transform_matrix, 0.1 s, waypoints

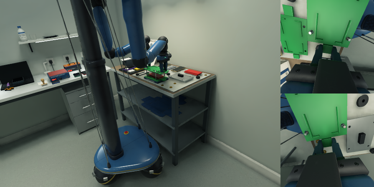R 393 -96 892, 0 0 -100, 100 -1 0, 29. L 394 116 892, -1 0 -100, -100 1 1, 29. Base. Camera -429 -992 1296, 48 76 -44, 81 -58 -10
right matrix: 0.008 1.000 0.003 0.393 1.000 -0.008 0.001 -0.096 0.001 0.003 -1.000 0.892; gripper: 0.029
left matrix: -0.005 -1.000 -0.011 0.394 -1.000 0.005 0.003 0.116 -0.003 0.011 -1.000 0.892; gripper: 0.029
base: 0.000 0.000 0.000

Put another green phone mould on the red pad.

right matrix: 0.009 1.000 0.002 0.394 1.000 -0.009 -0.002 -0.093 -0.002 0.002 -1.000 0.848; gripper: 0.018
left matrix: 0.003 -1.000 -0.004 0.395 -1.000 -0.003 0.000 0.115 0.000 0.004 -1.000 0.853; gripper: 0.018
base: 0.000 0.001 0.000
